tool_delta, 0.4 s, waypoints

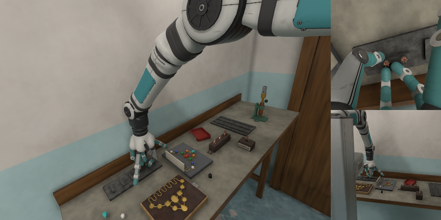R -125 464 529, 0 100 0, -87 0 49, 19, tips 0 -17 146, 111 -36 131, 11 14 146, -10 14 146, -113 -37 129. Base. Camera 501, -4 40 92, 100 9 0

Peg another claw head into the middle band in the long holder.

R500500500500500500485t500509500i502499498m495494500r505494500l500500500 B500500500
